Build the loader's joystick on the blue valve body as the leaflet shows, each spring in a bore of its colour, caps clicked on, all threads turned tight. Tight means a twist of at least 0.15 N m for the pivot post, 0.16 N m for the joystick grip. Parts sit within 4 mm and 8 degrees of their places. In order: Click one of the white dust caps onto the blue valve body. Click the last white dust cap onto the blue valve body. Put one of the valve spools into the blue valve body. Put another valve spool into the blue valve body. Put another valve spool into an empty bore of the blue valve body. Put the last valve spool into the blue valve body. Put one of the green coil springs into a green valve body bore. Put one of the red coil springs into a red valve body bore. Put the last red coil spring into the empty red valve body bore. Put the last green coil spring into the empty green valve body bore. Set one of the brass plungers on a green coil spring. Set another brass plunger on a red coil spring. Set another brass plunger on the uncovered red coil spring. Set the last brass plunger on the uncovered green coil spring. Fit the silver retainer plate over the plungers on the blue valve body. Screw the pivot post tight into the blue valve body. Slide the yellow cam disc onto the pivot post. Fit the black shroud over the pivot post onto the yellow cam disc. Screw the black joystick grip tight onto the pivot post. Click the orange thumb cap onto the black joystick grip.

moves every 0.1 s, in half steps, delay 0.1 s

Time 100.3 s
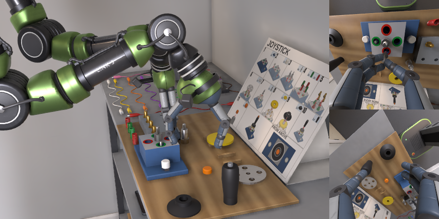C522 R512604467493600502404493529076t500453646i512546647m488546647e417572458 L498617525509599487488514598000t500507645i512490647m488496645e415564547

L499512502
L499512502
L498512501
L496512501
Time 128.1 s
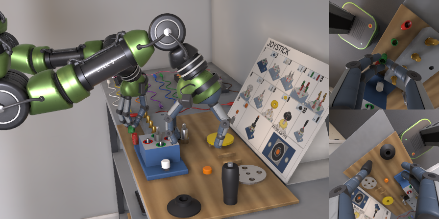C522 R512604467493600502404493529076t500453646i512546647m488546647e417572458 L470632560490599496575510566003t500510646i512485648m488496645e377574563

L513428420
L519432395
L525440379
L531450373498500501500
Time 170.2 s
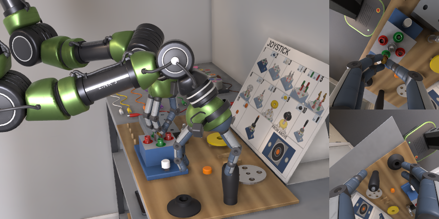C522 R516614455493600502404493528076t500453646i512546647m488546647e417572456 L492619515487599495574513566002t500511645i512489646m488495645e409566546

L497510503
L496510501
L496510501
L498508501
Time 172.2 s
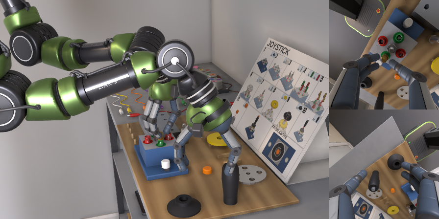C522 R516614455493600502404493528076t500453646i512546647m488546647e417572456 L492620515486599495574514566020t500519645i512482647m488482646e409566546

L497464518500494500500
L492460538499490498500
L486470570499484498500
L482484598499480498500
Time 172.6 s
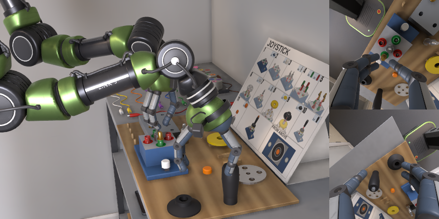C522 R516614455493600502404493528076t500453646i512546647m488546647e417572456 L491614519487599495572514569020t500519645i512482647m488482646e409566546

L477504620501476498500
L478520631501474498500
L477534633501476498500
L476542631501476498500
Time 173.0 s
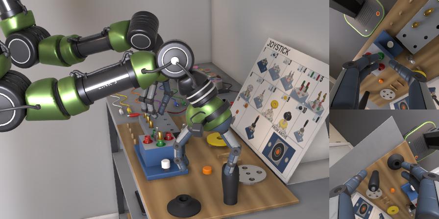C522 R516614455493600502404493528076t500453646i512546647m488546647e417572456 L489615538489599493562513578020t500519645i512482647m488482646e403569553

L477548625501476498500
L478552614503478497500
L482554592503480497500
L486554568501484498500
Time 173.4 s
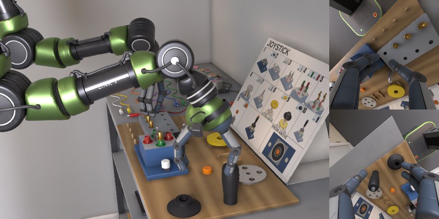C522 R516614455493600502404493528076t500453646i512546647m488546647e417572456 L485623558491599492551512585020t500519645i512482647m488482646e396571559

L492548540
L495542520502494499500
L498534507502498499500
L498528501
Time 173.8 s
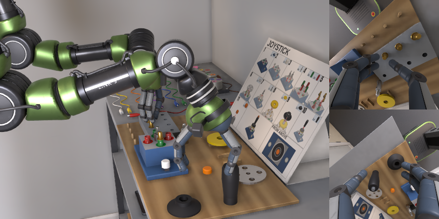C522 R516614455493600502404493528076t500453646i512546647m488546647e417572456 L484632565492599492546511588020t500519645i512482647m488482646e394572561

L498520499
L498514499
hold
hold
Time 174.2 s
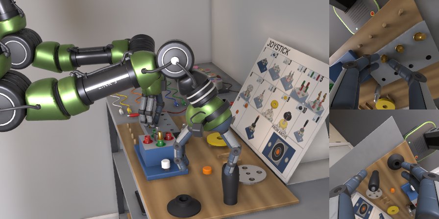C522 R516614455493600502404493528076t500453646i512546647m488546647e417572456 L484635565492599492546511588020t500519645i512482647m488482646e394572561

L498500501
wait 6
Lt500495500i500505500m500505500
hold
Lt500495500i500505500m500505500
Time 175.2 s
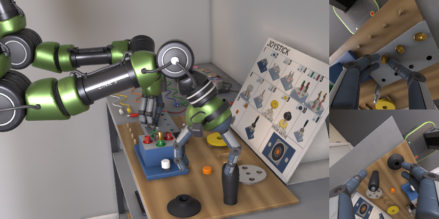C522 R516614455493600502404493528076t500453646i512546647m488546647e417572456 L484635565492599492546510588016t500517645i512484647m488484647e394572561

Lt500495500i500506500m500505500
Lt500495500i500505500m500505500
Lt500495500i500506500m500505500
Lt500501500i500501499m500505500
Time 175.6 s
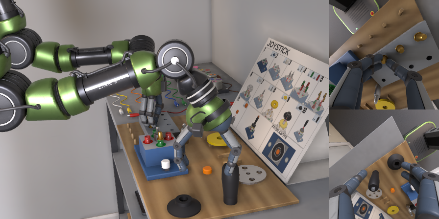C522 R516614455493600502404493528076t500453646i512546647m488546647e417572456 L484635565492599492546510588006t500512646i512488647m488490647e394572561

Lm500505500
Lt500496498i500505498m500501499
Lt500491497i500507498m500502498
hold
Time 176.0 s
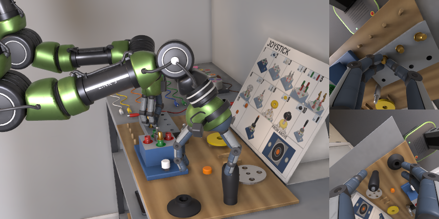C522 R516614455493600502404493528076t500453646i512546647m488546647e417572456 L484635565492599492546510588003t500512645i512489647m488494646e394572561

Lt500494498
L498492501i500508497
L498480501
L502468491500498500500
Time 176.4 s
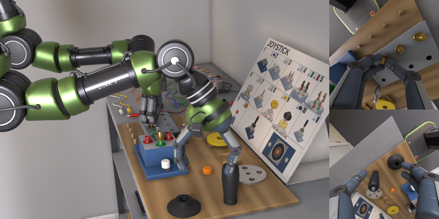C522 R516614455493600502404493528076t500453646i512546647m488546647e417572456 L484635565492599492546510588001t500509645i512488648m488495645e394572561

L506456478500494500500
L514448453500490500500
L523444427500486500500
L530446405500484500500
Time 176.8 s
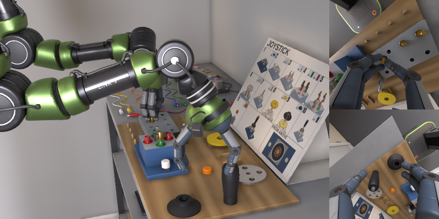C522 R516614455493600502404493528076t500453646i512546647m488546647e417572456 L486628561493599492543510590001t500509645i512488648m488495645e396572560

L536450390500482500500
L536456384500482500500
L538462384498482501500
L535468393498484501500
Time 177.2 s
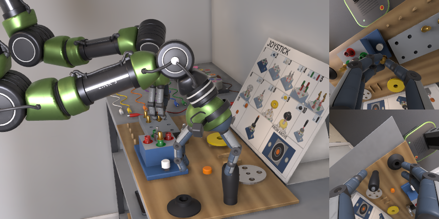C522 R516614455493600502404493528076t500453646i512546647m488546647e417572456 L492620543494599492533510594001t500509645i512488648m488495645e405569555

L528476407498484501500
L519486428500488500500
L514496453500490500500
L507502473
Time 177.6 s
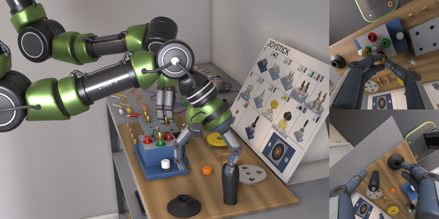C522 R516614455493600502404493528076t500453646i512546647m488546647e417572456 L497617527494599491525510596001t500509645i512488648m488495645e414564548

L503502487
L499500496498498501500
hold
L498498501
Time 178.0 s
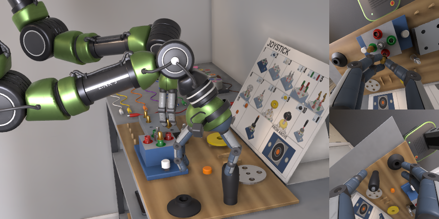C522 R516614455493600502404493528076t500453646i512546647m488546647e417572456 L498617525494599491523511597001t500509645i512488648m488495645e417563546

hold
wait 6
L497502503
L497506503497500505500
L495510505496500507500t500496499i500509497
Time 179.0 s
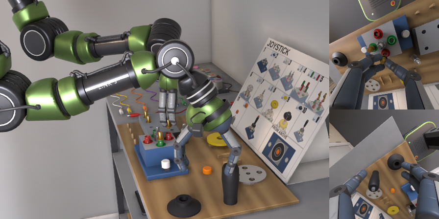C522 R516614455493600502404493528076t500453646i512546647m488546647e417572456 L498617525494599490523511597001t500509645i512488648m488495645e417563546

L497510503
L497510503
L499510502
L499510502
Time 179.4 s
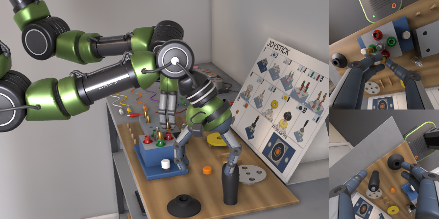C522 R516614455493600502404493528076t500453646i512546647m488546647e417572456 L497619525491599489523513596001t500510646i512489648m488495645e418562546

L498510501
L496510501
L496510501
hold
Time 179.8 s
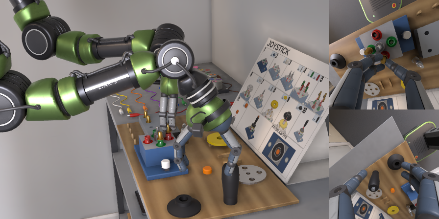C522 R516614455493600502404493528076t500453646i512546647m488546647e417572456 L498621525491599488523513596001t500510646i512489648m488495645e418562546

hold
L498500501
hold
hold
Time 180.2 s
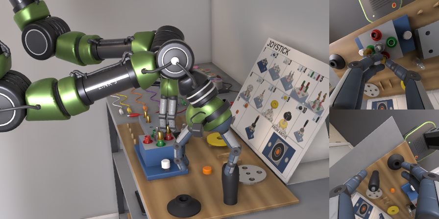C522 R516614455493600502404493528076t500453646i512546647m488546647e417572456 L497622525491599488523513596001t500510646i512489648m488495645e418562546

Li500507497
Lt500498499i500503499
Lt500501500i500499500
Lt500502500i500498500m500498500
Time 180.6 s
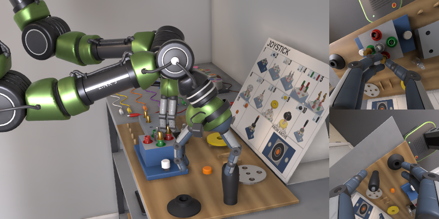C522 R516614455493600502404493528076t500453646i512546647m488546647e417572456 L498622525491599488523513596002t500511646i512488648m488495645e418562546

Lt500503500i500497500m500496500
Lt500504500i500496500m500495500
L499494502t500508500i500494499m500490501
L497490503t500506500i500496499m500491501
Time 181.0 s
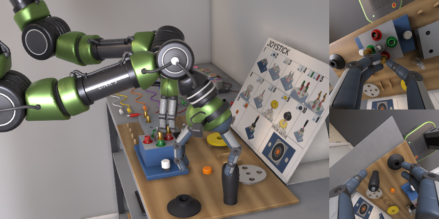C522 R516614455493600502404493528076t500453646i512546647m488546647e417572456 L498622525491599488523513596010t500514646i512484648m488491645e418562546

L499486502m500493501
L496484501m500496501
L498478501
L497472503
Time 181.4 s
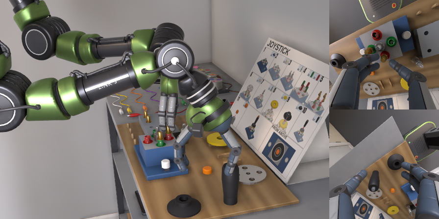C522 R516614455493600502404493528076t500453646i512546647m488546647e417572456 L498620525491599488523513596020t500519646i512481647m488483646e418562546

L492468517499504498500
L484468538501510496500m500499500
L475476565500514494500
L466486588500518494500
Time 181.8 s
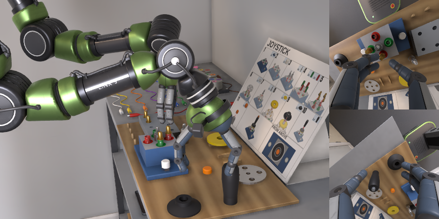C522 R516614455493600502404493528076t500453646i512546647m488546647e417572456 L496615528492599489526513596021t500519646i512481647m488482646e416563547

L461498604500520492500
L457506614500520492500
L455514616500520492500
L455520616500520492500
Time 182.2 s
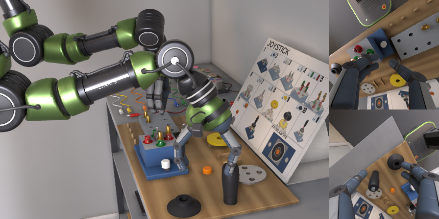C522 R516614455493600502404493528076t500453646i512546647m488546647e417572456 L491615545495599489537512592021t500520646i512481647m488482646e405569555

L457526614500520492500
L458532611500520492500
L461540604500520492500
L462546596500520492500
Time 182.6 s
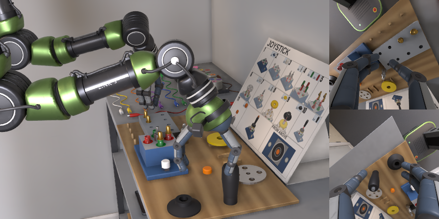C522 R516614455493600502404493528076t500453646i512546647m488546647e417572456 L484619564498599489548511587021t500520646i512481647m488482646e392572561

L471552575500516494500
L479552551500512494500
L489548526
L493542512501504498500
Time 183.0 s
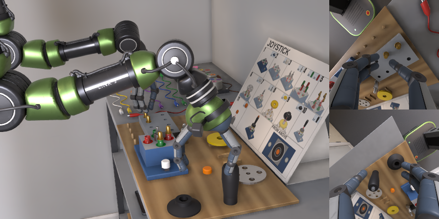C522 R516614455493600502404493528076t500453646i512546647m488546647e417572456 L480628576500599488556510582021t500520646i512481647m488482646e384573563

L497534503
L498528501
L498520501
L498514501
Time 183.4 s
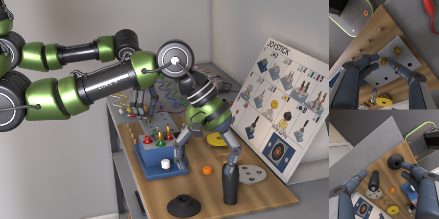C522 R516614455493600502404493528076t500453646i512546647m488546647e417572456 L479634577501599489557509582021t500520646i512481647m488482646e382574563

hold
hold
hold
L498500499
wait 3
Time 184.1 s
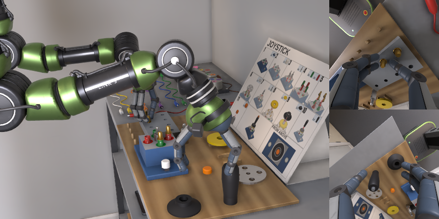C522 R516614455493600502404493528076t500453646i512546647m488546647e417572456 L479635577501599489557509582021t500520646i512481647m488482646e382574563

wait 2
Lt500494500i500506500m500505500
hold
Lt500494500i500506500m500505500
Lt500494500i500506500m500505500
Lt500494500i500506500m500505500
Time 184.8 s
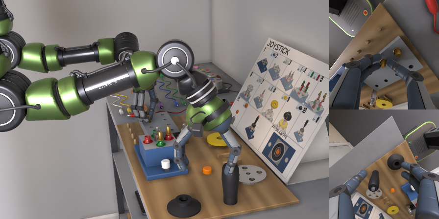C522 R516614455493600502404493528076t500453646i512546647m488546647e417572456 L479635577501599489557509582011t500514646i512486647m488486647e382574563

Lt500496500i500506500m500502500
Lt500500499i500506499m500500499
Lt500496498i500502499m500504499
Lt500493497i500502498m500507498
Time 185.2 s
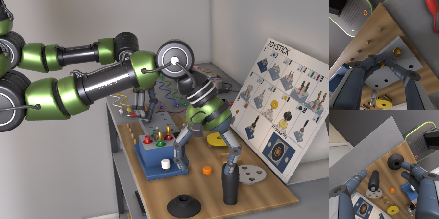C522 R516614455493600502404493528076t500453646i512546647m488546647e417572456 L479635577501599489557509582004t500511646i512493647m488487647e382574563

hold
hold
Lm500507497
L498492501
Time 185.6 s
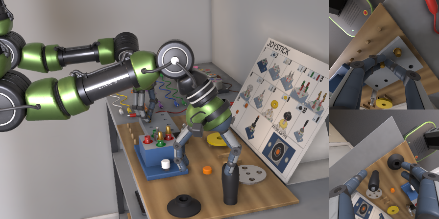C522 R516614455493600502404493528076t500453646i512546647m488546647e417572456 L479635577501599489557509582001t500509645i512495645m488487647e382574563

L498482501
L497468490
L499460473
L500456446
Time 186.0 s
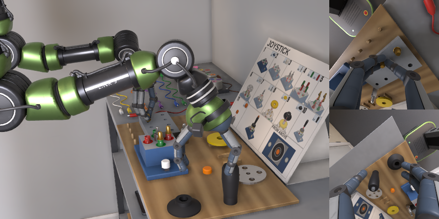C522 R516614455493600502404493528076t500453646i512546647m488546647e417572456 L479633577501599489557509582000t500509645i512495645m488487647e382574563

L502456418
L502458396
L502460381
L503466375
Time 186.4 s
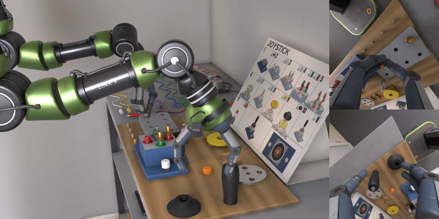C522 R516614455493600502404493528076t500453646i512546647m488546647e417572456 L480626565501599489557508582000t500509645i512495645m488487647e383574562

L504470372
L504472372
L503474375
L501476384
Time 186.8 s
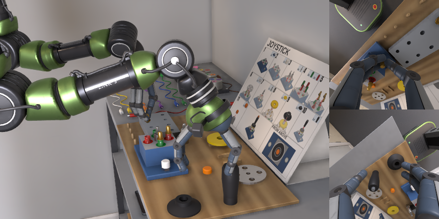C522 R516614455493600502404493528076t500453646i512546647m488546647e417572456 L481621544501599490557508582000t500509645i512495645m488487647e387573559

L499482401
L499486423
L500490448
L498494471
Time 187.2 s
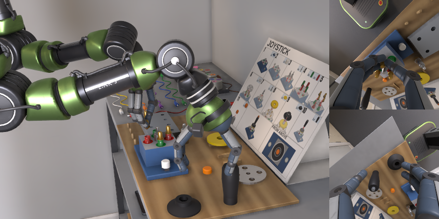C522 R516614455493600502404493528076t500453646i512546647m488546647e417572456 L481618527501599489557508582000t500509645i512495645m488487647e393572555

L498496486
L498498494498500501500
hold
hold
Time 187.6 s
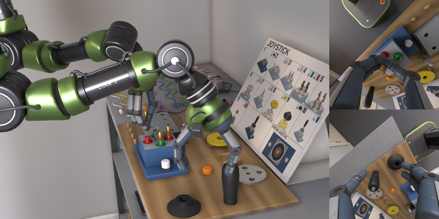C522 R516614455493600502404493528076t500453646i512546647m488546647e417572456 L481617523501599489557509582000t500509645i512495645m488487647e394572553

hold
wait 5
Lt500496499m500508497
hold
hold
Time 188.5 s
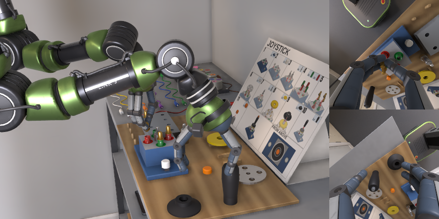C522 R516614455493600502404493528076t500453646i512546647m488546647e417572456 L481617522501599488557509582001t500509645i512495645m488487647e394571553

L498500501
L499506502496500501500
L497510503
L497512503496500499500
